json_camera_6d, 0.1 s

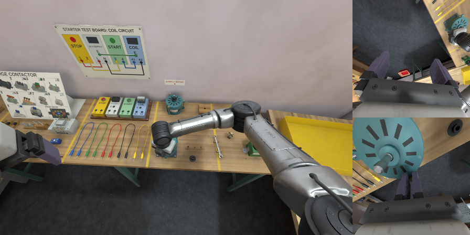R -57 162 675, 0 59 81, 91 33 -25, 9. L -288 101 260, 0 59 81, 80 -49 35, 94. Base. Camera 762, 0 -59 -81
{"right": {"position": [-0.057, 0.162, 0.675], "rotation": [0.417, -0.736, 0.534, 0.909, 0.335, -0.248], "gripper": 0.009}, "left": {"position": [-0.288, 0.101, 0.260], "rotation": [-0.602, -0.647, 0.468, 0.799, -0.488, 0.352], "gripper": 0.094}, "base": [0.000, 0.000, 0.000]}

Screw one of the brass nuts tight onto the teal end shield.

{"right": {"position": [-0.058, 0.162, 0.675], "rotation": [0.762, -0.524, 0.381, 0.648, 0.614, -0.450], "gripper": 0.024}, "left": {"position": [-0.288, 0.100, 0.260], "rotation": [-0.602, -0.647, 0.468, 0.799, -0.488, 0.353], "gripper": 0.094}, "base": [0.000, 0.000, 0.000]}
